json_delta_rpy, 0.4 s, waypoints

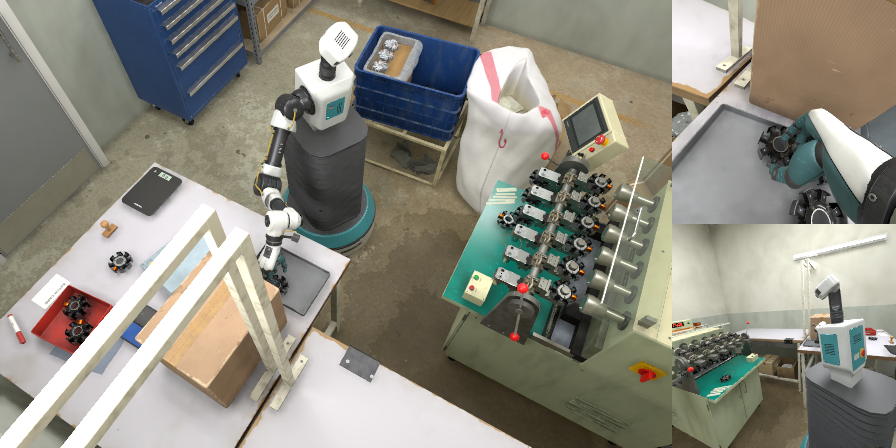R 579 -529 862, 29 13 -95, 41 -91 0, 25, tips 15 19 124, 15 75 126, 6 43 75, -10 41 66, -21 39 60. Base. Camera 1352 -737 2469, -45 27 -85, 51 86 0

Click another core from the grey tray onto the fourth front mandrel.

{"arm": {"position": {"x": 1.1, "y": 0.4, "z": -36.0}, "rotation": {"roll": 0.0, "pitch": 0.4, "yaw": -0.2}, "thumb": {"thumb_x": 0.1, "thumb_y": -0.2, "thumb_z": 0.0}, "index": {"index_x": -0.1, "index_y": -0.3, "index_z": 0.0}, "middle": {"middle_x": 0.1, "middle_y": 0.5, "middle_z": -0.5}, "ring": {"ring_x": -0.1, "ring_y": -0.3, "ring_z": -0.4}, "little": {"little_x": -0.5, "little_y": 0.0, "little_z": -0.6}}}
